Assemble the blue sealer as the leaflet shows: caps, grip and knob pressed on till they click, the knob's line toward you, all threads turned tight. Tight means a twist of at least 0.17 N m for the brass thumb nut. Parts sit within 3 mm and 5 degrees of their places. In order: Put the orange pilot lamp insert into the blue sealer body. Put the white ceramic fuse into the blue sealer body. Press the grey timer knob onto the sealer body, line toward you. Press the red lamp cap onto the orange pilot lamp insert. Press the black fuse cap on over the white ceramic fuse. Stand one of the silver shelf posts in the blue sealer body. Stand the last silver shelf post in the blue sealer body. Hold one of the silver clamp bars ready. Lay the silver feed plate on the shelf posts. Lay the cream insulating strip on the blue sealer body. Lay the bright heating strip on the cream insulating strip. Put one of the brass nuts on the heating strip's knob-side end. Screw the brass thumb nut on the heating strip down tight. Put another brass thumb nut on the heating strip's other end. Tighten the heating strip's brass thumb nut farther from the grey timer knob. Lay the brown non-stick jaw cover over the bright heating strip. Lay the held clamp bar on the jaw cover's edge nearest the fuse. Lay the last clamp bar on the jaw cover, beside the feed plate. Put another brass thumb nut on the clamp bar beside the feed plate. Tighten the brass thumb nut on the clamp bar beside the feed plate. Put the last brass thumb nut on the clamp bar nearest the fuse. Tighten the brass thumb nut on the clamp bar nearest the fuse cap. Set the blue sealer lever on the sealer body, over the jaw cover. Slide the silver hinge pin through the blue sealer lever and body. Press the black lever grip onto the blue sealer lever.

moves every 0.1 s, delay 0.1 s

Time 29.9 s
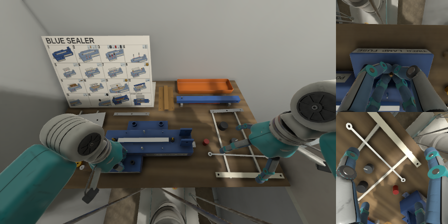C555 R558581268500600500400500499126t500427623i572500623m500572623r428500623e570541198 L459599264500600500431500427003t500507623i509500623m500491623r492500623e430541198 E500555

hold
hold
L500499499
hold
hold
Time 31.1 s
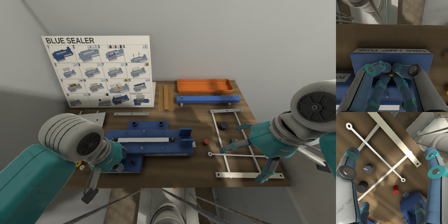C555 R558581268500600500400500499126t500427623i572500623m500572623r428500623e570541198 L459598264500600500431500427009t500510623i511500623m500488624r490500624e430541197 E500555

Lm500498500
L500498500
L500491500
L497484499
L486483498500498500500
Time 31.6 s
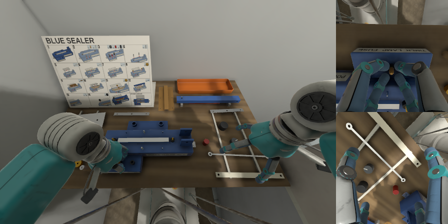C555 R558581268500600500400500499126t500427623i572500623m500572623r428500623e570541198 L459597264500600500431500427017t500515623i515500623m500485623r484500623e431541197 E500555

L473486496500496500500
L459489494500493500500
L447492493500491501500
L441495493500490501500
L439498493500490500500
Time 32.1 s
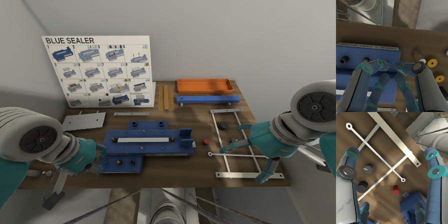C555 R558581268500600500400500499126t500427623i572500623m500572623r428500623e570541198 L439590261500600500440500420017t500515623i515500623m500485623r484500623e420539190 E500555

L437501492500490500500e478492486
L438503492500490500500
L443505492500490500500
L449507493500491501500
L461509495500494501500
